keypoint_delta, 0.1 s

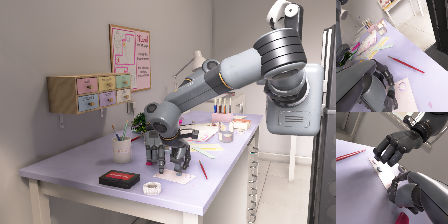R -41 376 975, 0 99 -15, 0 -15 -99, 0, tips 35 77 95, 30 112 120, 6 40 65, -13 38 59. L 39 353 883, 0 100 -1, -33 -1 -95, 0, tips 17 -35 108, 25 -58 109, 6 -44 75, -13 -40 67. Base. Camera 376, 0 17 98, 100 2 0

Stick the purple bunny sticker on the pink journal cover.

R501503499499500502500500502t500500500i500496501m500500500r500500500 L504508510499500500500500500t500500500i500500500m500500500r500500500 B500500500
